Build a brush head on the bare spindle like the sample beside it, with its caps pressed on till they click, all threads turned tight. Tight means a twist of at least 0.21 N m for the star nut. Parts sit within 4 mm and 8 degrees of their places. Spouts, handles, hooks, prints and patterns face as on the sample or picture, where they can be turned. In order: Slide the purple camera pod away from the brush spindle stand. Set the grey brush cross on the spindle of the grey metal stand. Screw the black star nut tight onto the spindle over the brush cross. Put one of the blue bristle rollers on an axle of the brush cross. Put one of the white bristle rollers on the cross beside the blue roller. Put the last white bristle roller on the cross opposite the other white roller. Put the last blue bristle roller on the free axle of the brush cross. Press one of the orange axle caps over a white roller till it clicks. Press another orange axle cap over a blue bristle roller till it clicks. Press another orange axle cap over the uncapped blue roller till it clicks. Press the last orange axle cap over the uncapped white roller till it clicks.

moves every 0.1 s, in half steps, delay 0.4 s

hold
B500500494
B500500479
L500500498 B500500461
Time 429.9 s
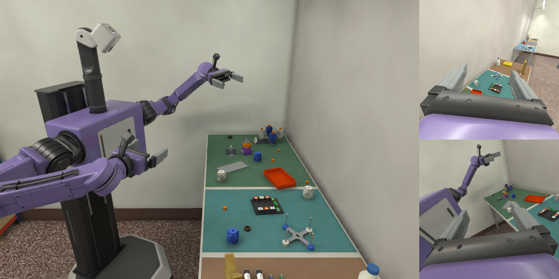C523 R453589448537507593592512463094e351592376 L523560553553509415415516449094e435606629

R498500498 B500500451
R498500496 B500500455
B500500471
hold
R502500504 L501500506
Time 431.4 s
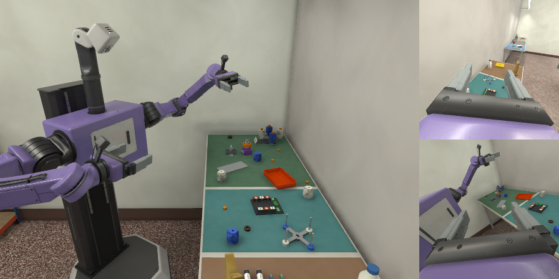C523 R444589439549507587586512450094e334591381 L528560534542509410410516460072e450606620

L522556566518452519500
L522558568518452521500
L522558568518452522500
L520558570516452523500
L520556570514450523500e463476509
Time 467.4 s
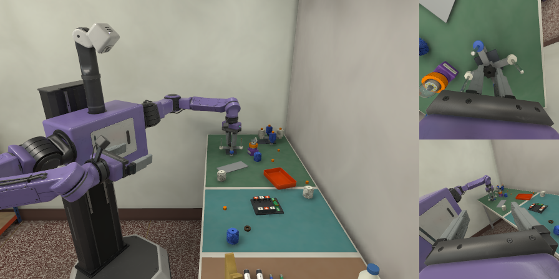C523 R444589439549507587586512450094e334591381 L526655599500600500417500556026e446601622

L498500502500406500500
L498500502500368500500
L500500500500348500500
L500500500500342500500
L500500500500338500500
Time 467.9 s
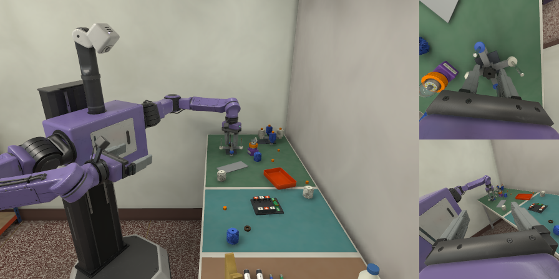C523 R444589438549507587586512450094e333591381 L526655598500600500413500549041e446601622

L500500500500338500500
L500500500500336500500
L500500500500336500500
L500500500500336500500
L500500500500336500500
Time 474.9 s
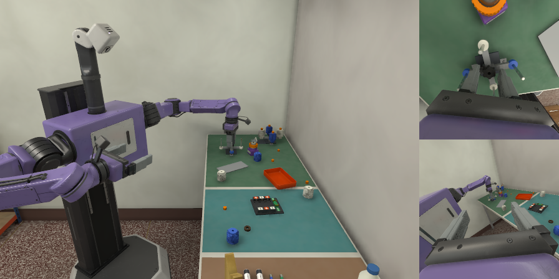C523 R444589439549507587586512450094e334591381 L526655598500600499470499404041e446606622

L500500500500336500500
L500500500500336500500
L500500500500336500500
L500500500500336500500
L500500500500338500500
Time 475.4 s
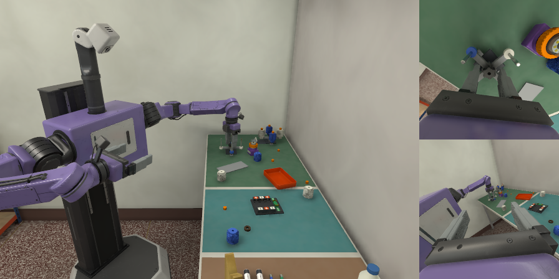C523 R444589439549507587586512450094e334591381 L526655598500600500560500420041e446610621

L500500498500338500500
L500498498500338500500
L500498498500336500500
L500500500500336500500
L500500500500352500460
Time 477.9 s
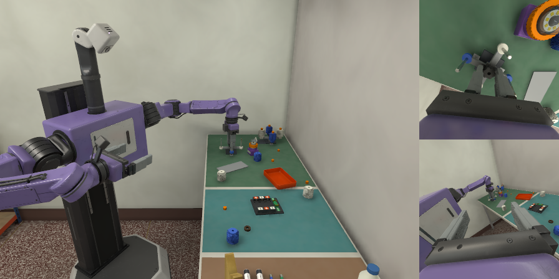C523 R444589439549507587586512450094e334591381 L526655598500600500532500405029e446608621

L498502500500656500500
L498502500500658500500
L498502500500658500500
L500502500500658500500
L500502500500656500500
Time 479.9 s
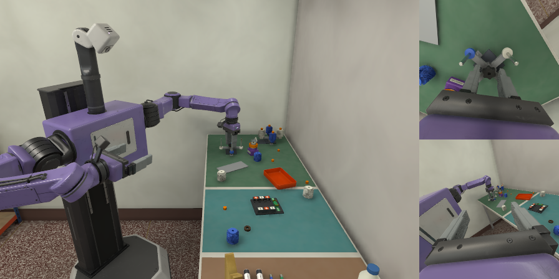C523 R444589439549507587586512450094e334591381 L526656598500600500440500580041e446598623

L500500500500340500500
L500500500500340500500
L498500500500340500500
L500500500500340500500
L498500500500340500500
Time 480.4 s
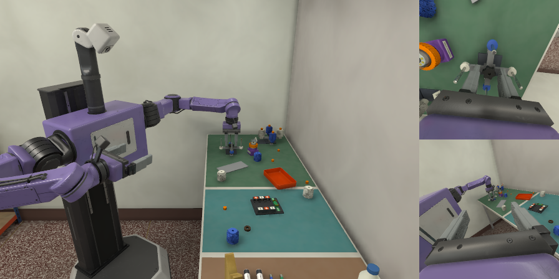C523 R444589439549507587586512450094e334591381 L526656598499600500400499497041e446601622

L500500500502340500500
L500500500502340500500
L500500500500340500500e504518496
L500500500500340500500
L500500500500340500500
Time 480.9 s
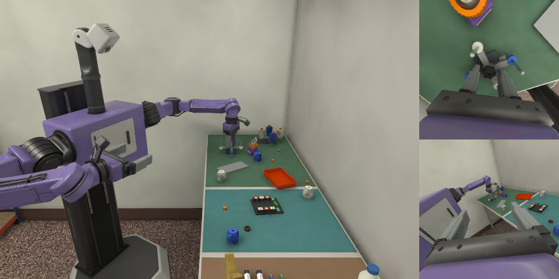C523 R444589439549507587586512450094e334591381 L526656598500600499451499413041e446605622

L500500500500338500500
L500500500500338500500
L500500500500340500500
L500500500500340500500
L500500500500340500500
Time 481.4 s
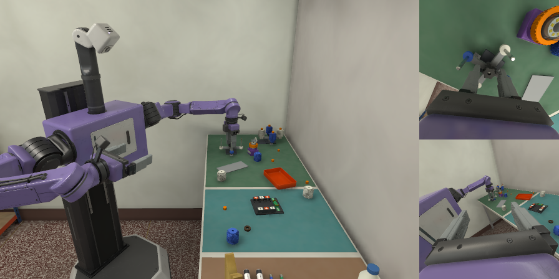C523 R444589439549507587586512450094e334591381 L526656598500600500549500413041e446609621

L500500500500340500500
L500500500500340502500
L500500500500340502500
L500500500500340500500
L500500498500340500500
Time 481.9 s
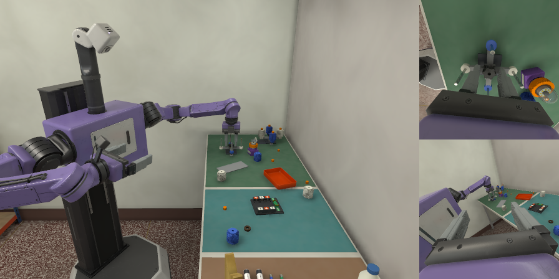C523 R444589439549507587586512450094e334591381 L526656598500600500600500498041e446615620

L500498498500340500500
L500500498500354500460
L500500500500430500500
L500500500500518500500
L500500500500596500500
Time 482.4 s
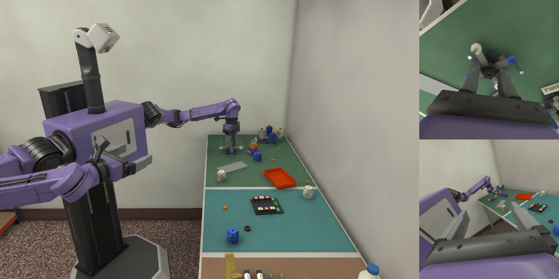C523 R444589439549507587586512450094e334591381 L526656598500600500554500584041e447621617

L500500500500636500500
L500500500500652500500
L500500500500656500500
L500500500500658500500
L500500500500658500500
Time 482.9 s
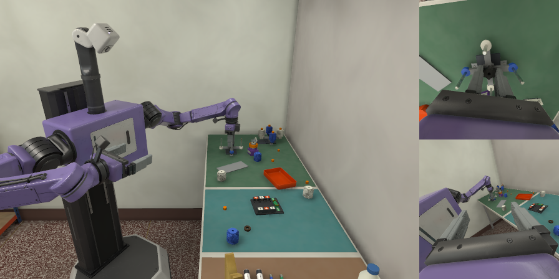C523 R444589439549507587586512450094e334591381 L526655598500600500537500593027e447624616

L500500498500658500500
L500500498500658500500
L500500498500658500500
L498500498500658500500
L498502498500658500500
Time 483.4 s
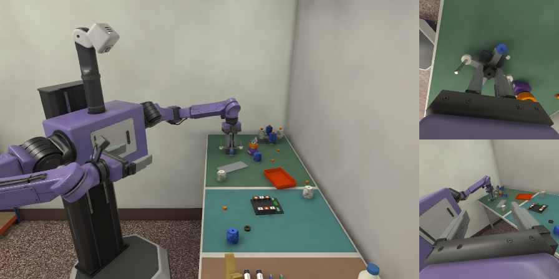C523 R444589439549507587586512450094e334591381 L526656598500600500598500519027e446617619

L498502498500658500500
L498502498500658500500
L498502498500658500500
L498502500500658500500
L498502500500658500500
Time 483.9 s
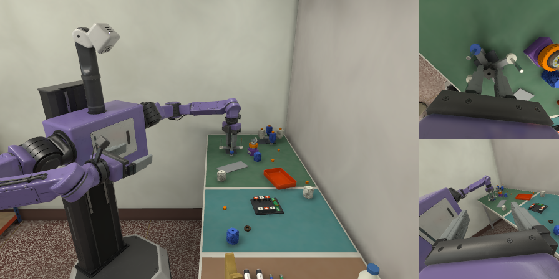C523 R444589439549507587586512450094e334591381 L526656598500600500568500427027e446610621

L498502500500658500500
L498502500500658500500
L498502500500658500500
L498502500500658500500
L498502500500658500500
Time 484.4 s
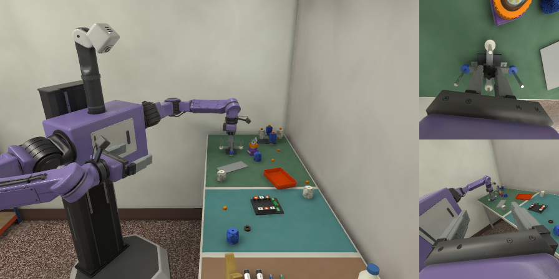C523 R444589439549507587586512450094e334591381 L526656598500600500474500404027e446606622

L498502500500658500500
L498502500500658500500
L498502500500658500500
L500502500500658500500
L500502500500650500500
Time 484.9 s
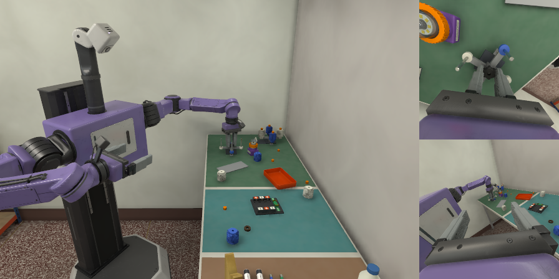C523 R444589439549507587586512450094e334591381 L526656598500600500404500471027e446602622

L500502500500612500500
L500502500500568500500
hold
hold
hold
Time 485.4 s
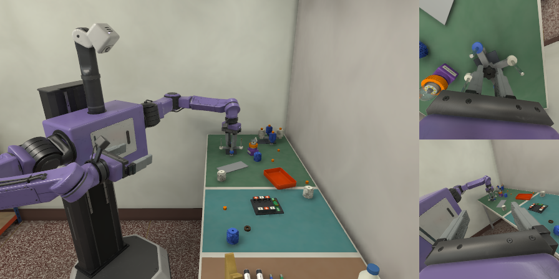C523 R444589439549507587586512450094e334591381 L526656598500600500424500565027e446599623

hold
L500502500500454500514
L500502500500406500500
L500500502500364500500
L500498502500346500500
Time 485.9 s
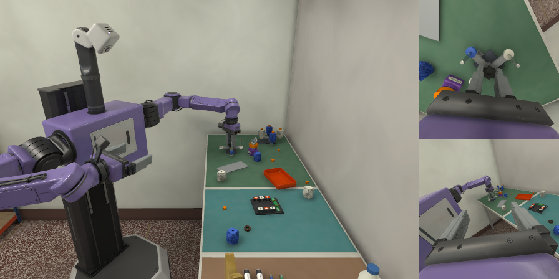C523 R444589439549507587586512450094e334591381 L526656598500600500439500579027e446598623

L500498500500340500500
L500500500500338500500
L500500500500336500500
L500500500500336500500
L500500500500336500500
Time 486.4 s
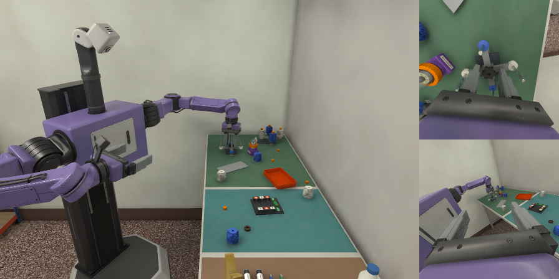C523 R444589439549507587586512450094e334591381 L526656598500600500404500528041e446600623

L500500500500338500500e500516498
L500500500500338500500
L500500500500338500500
L500500500500336500500
L500500500500336500500
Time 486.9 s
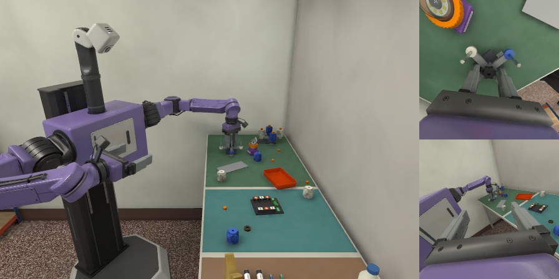C523 R444589439549507587586512450094e334591381 L526656598500600500428500430041e446604622

L500500500500336500500
L500500500500338500500
L500500500502338500500
L500500500500338500500
L500500498500336502500
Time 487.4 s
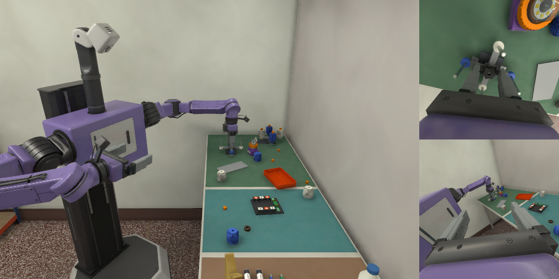C523 R444589439549507587586512450094e334591381 L526656598500600500524500403041e446607622

L500500498500336500500
L500500500500336500500
L500500500500338500500
L500500500500338500500
L500500500500338500500
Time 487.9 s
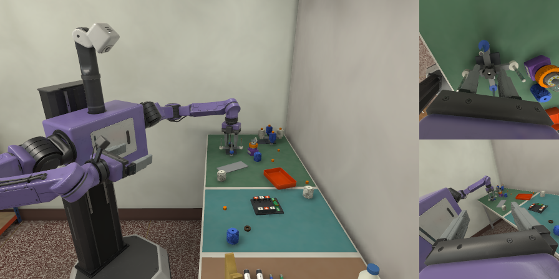C523 R444589439549507587586512450094e334591381 L526656598500600500593500462041e446613620

L500500500500336502500
L500500498500352500460
L500500498500430500500
L500500500500522500500
L500500500500600500500
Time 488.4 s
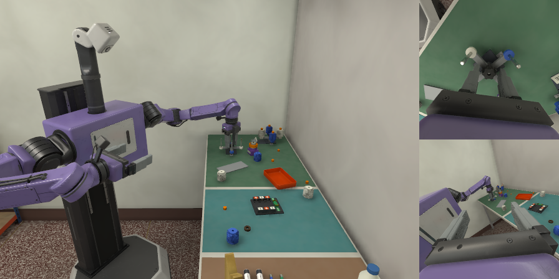C523 R444589439549507587586512450094e334591381 L526656598500600500572500569041e446619618

L500500500500640500500
L500500500500656500500
L500500500500662500500
L500500500500662500500
L500500500500662500500
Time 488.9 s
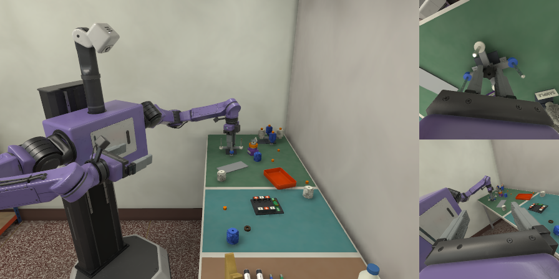C523 R444589439549507587586512450094e334591381 L526656598500600500559500581028e447622617

L500500500500662500500
L500500500500664500500
L500500500500664500500
L498500500500664500500
L498500500500664500500
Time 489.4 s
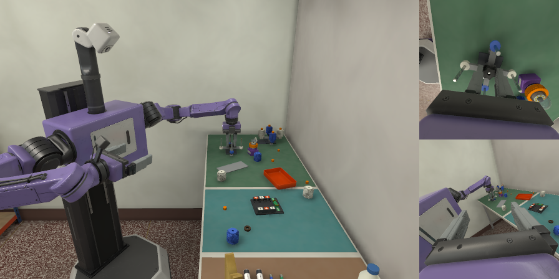C523 R444589439549507587586512450094e334591381 L526656598500600500600500492028e446615620

L498500500500664500500
L498500500500664500500
L498502500500660500500
L500500500500472500500
hold
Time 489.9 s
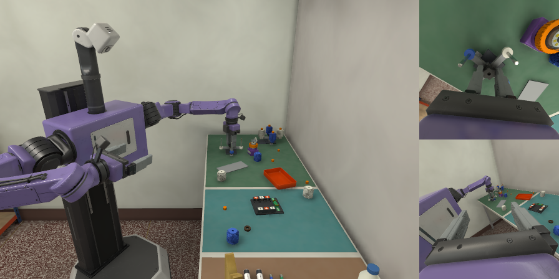C523 R444589439549507587586512450094e334591381 L526656598500600500543500410028e446609621

hold
hold
hold
L498500500500496500500
L498500500500510500500
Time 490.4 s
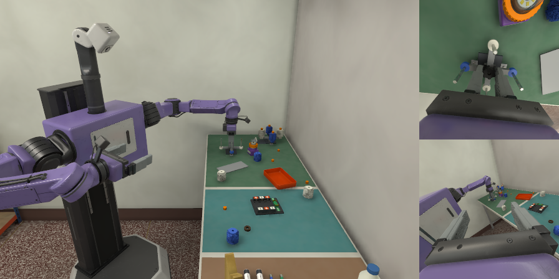C523 R444589439549507587586512450094e334591381 L526656598500600500504500400029e446606622

L498500500500514500500
hold
hold
hold
hold
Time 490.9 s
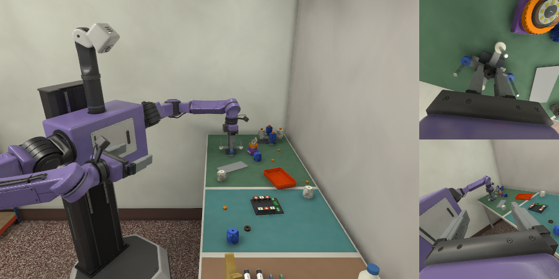C523 R444589439549507587586512450094e334591381 L526656598500600500521500402026e446607622

hold
L500500500500508500516
hold
hold
hold
hold
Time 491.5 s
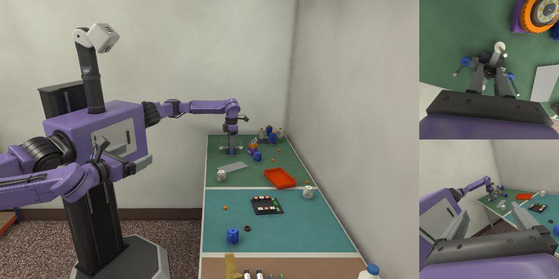C523 R444589439549507587586512450094e334591381 L526656598500600500519500402027e446607622

hold
L500482500
L500464500
L500432500
L504408498500500498500
L522402482503496488500
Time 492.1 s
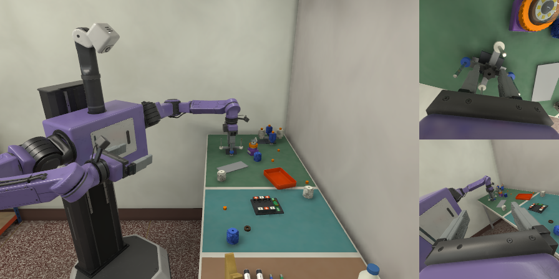C523 R444589439549507587586512450094e334591381 L526656598500600500516500401042e446607622

L545414464504492476500
L569442446507488465500
L583470436508484457500
L590490432510484453500
L592500430512484451524
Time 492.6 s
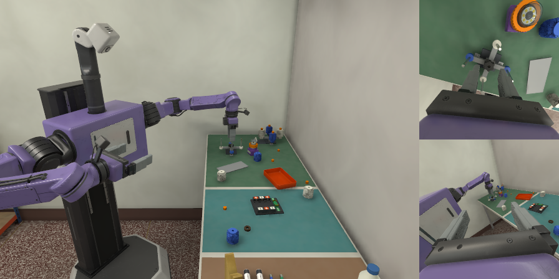C523 R444589439549507587586512450094e334591381 L527644598501600500516500401042e447605622

L594506429514484451500
L592508428514484451500
L588514432514484453500
L581520437512486457500
L564534450511488465500
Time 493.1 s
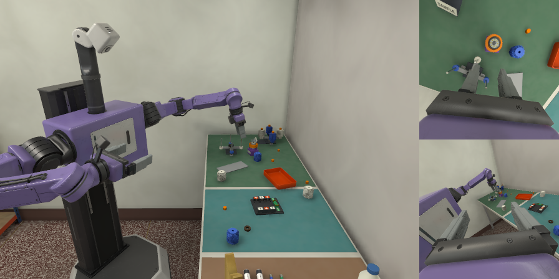C523 R444589439549507587586512450094e334591381 L541638587526596507525500403048e454604619

L549544462508492473500
L528546477
L515540489
hold
hold
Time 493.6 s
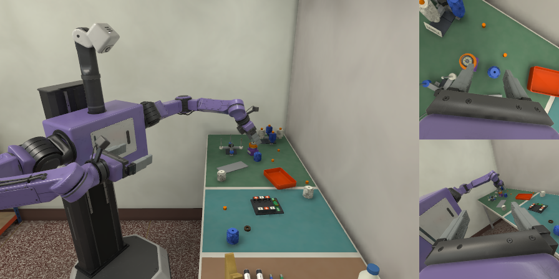C523 R444589439549507587586512450094e334591381 L557640575550584519535501406066e463600615

hold
L500502500
hold
hold
L500516500
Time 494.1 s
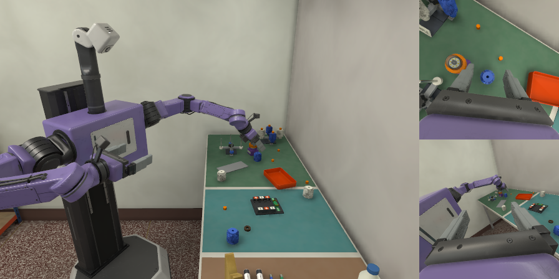C523 R444589439549507587586512450094e334591381 L561647572556580522537500407066e466599614

L500532500
L500548500
L500556500
L500550500
L498540500
hold
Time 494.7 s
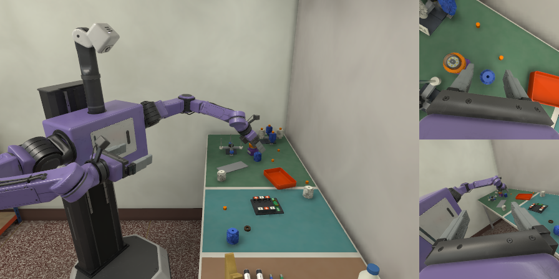C523 R444589439549507587586512450094e334591381 L561650572556580522537500407066e466599614

L500512500
L500504500
hold
hold
L500500500500500500460
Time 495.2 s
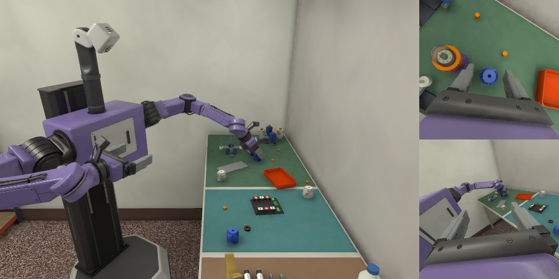C523 R444589439549507587586512450094e334591381 L561657572556580522537500407066e466599613

L500500500500500500460
L500500500500500500460
L500500500500500500462
hold
hold
hold
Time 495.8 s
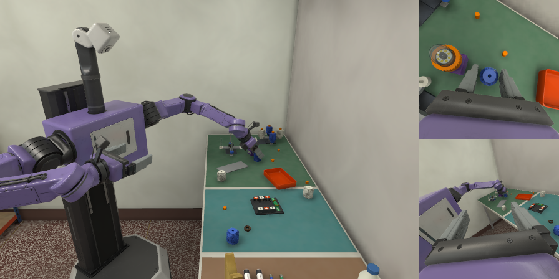C523 R444589439549507587586512450094e334591381 L561658572556580522537500407038e467599613

hold
L500484500
L500464500
L498432502
L493406509500498500500
L482384520
L469376535502496500500
L453386558502494500500
L437402580502492500500e432530530
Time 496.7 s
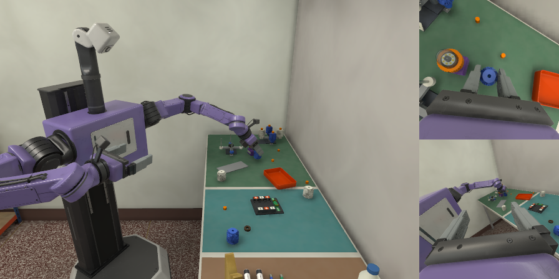C523 R444589439549507587586512450094e334591381 L561652572556580522536500407038e466599614

L422432599500490500500
L412458612500488500500
L406482621500488500500
L404496621502488500500
L408508617502488502500
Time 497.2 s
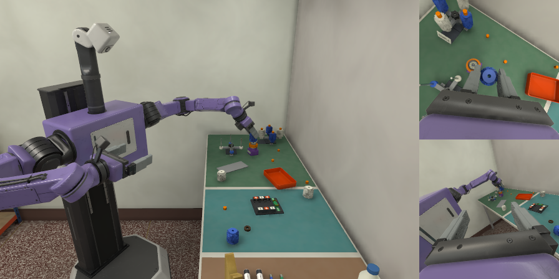C523 R444589439549507587586512450094e334591381 L554632581556580523539500408038e459603617

L415516606502490502500
L430526589500490502500
L446534567
L466536543
L482532524
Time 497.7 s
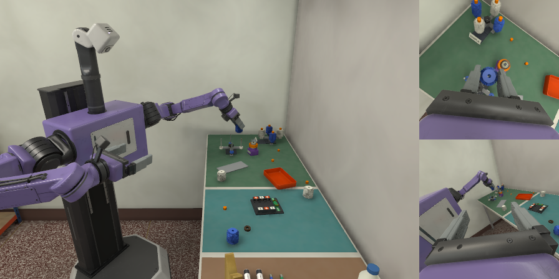C523 R444589439549507587586512450094e334591381 L537628602554580527545500411038e438612622

L493522511
hold
hold
hold
hold
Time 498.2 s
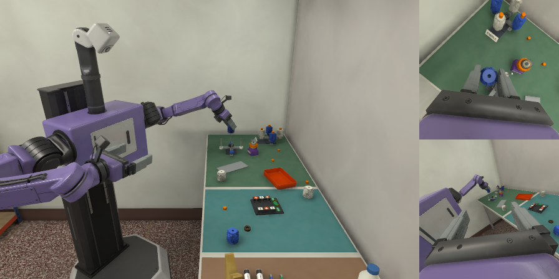C523 R444589439549507587586512450094e334591381 L528634613553580529548500413038e425618621

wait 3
L500506500
L500514498
L500522498
L500528500
L498540500
L498554500
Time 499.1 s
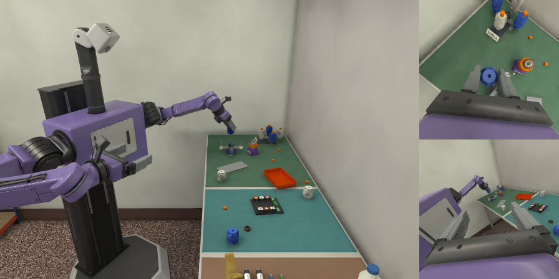C523 R444589439549507587586512450094e334591381 L528635613553580529548500413038e424619621

L500558500
L500556500
L500544500
L500532498
hold
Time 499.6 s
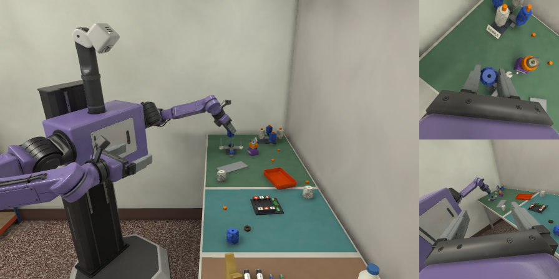C523 R444589439549507587586512450094e334591381 L528640613553580529549500413038e422621620

hold
hold
hold
hold
L500500500
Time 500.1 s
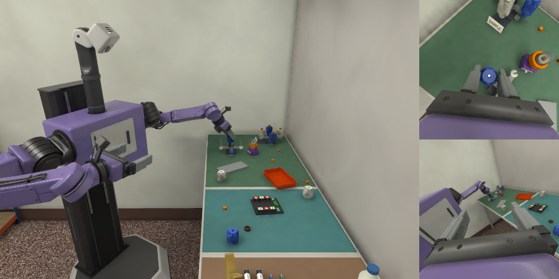C523 R444589439549507587586512450094e334591381 L528649613552580529549500413038e420623619

L500500500500500500515
hold
hold
hold
hold
hold
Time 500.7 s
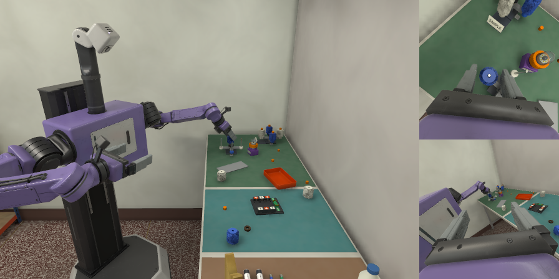C523 R444589439549507587586512450094e334591381 L528650613553580529549500413053e420623619

L498482500
L498460498
L497426486500502500500
L495404468500508502500
L490404429498518504500
L484420391497528506500
L478448359497534508500
L474472342497538510500
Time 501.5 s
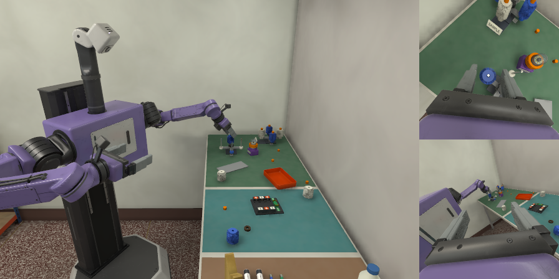C523 R444589439549507587586512450094e334591381 L528645613553580529548500413053e421622620

L471490334497542510500
L471500330497542512514
L471506330497544512500
L471508330497544512500
L471508330499544512500
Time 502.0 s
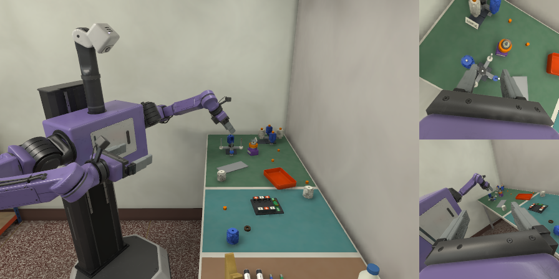C523 R444589439549507587586512450094e334591381 L525631591554582518532500405053e428616622

L469510330499544512500
L469514330499544512500
L469522332499542512500
L470536344499540510500
L472552360501536510500
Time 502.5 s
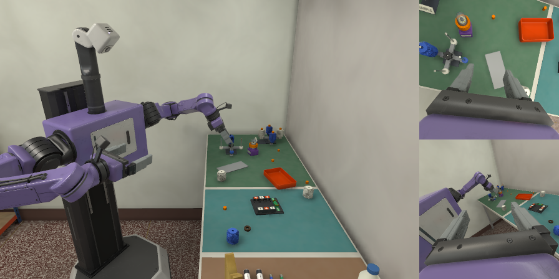C523 R444589439549507587586512450094e334591381 L520632559550587503505501400067e442611622

L479566393501528508500
L485572425
L492566459498510502500
L496552480
L499532492
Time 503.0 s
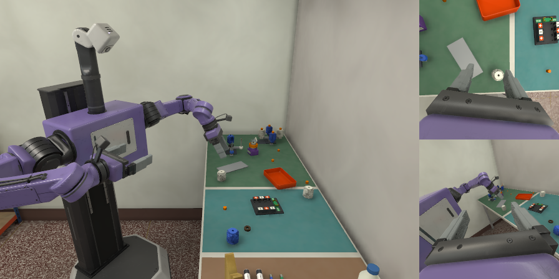C523 R444589439549507587586512450094e334591381 L514637530543590492479501402067e463600615

L500516498498502500500
hold
hold
hold
L500516500
